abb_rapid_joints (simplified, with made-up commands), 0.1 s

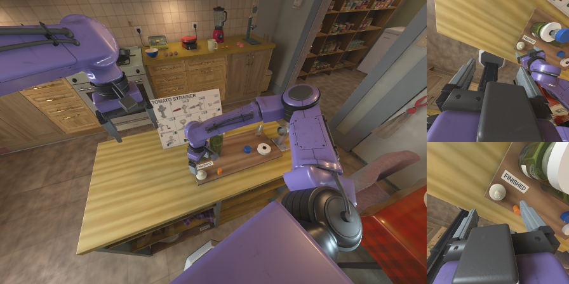R joints 109 47 57 113 -63 -80 54, 456 -185 141, 0 0 -100, 50 -87 0, 94. L joints 150 -5 41 73 14 -97 71, 489 -14 425, 0 0 -100, 0 -100 0, 94. Torso joints 826. Base. Camera 116 -42 718, 55 -35 -76, -54 -84 0
T_ROB_R: MoveAbsJ [109.0,47.1,56.6,112.9,-62.7,-79.7,53.9], v10, fine, tool0;
T_ROB_R: g_MoveTo 94.0;
T_ROB_L: MoveAbsJ [150.3,-5.4,40.7,73.2,14.1,-96.9,70.5], v10, fine, tool0;
T_ROB_L: g_MoveTo 94.0;
Set_torso [825.7];
Set_base [0.0,0.0,0.0];

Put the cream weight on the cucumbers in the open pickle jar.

T_ROB_R: MoveAbsJ [107.9,46.9,56.0,112.7,-64.3,-78.4,53.8], v50, fine, tool0;
T_ROB_R: g_MoveTo 54.0;
T_ROB_L: MoveAbsJ [150.3,-5.4,40.7,73.1,14.1,-96.9,70.5], v10, fine, tool0;
Set_base [0.1,0.0,0.0];
